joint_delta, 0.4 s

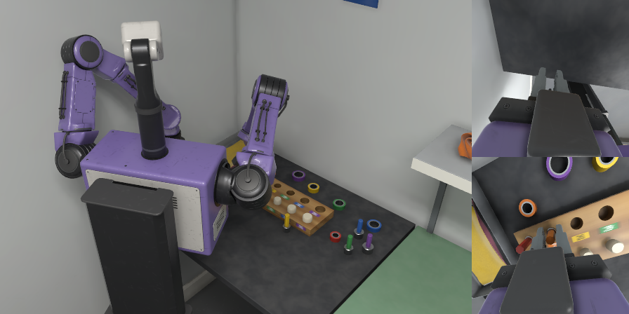R joints 123 -1 17 93 108 38 -88, 566 -176 62, 27 -21 -94, -62 -78 0, 24. L joints 153 8 32 129 -25 -43 39, 361 100 168, 0 0 -100, -48 -88 0, 20. Torso joints 770. Base. Camera -874 -492 1159, 79 24 -57, 28 -96 -2

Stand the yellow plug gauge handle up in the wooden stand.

R510504502507501503496510
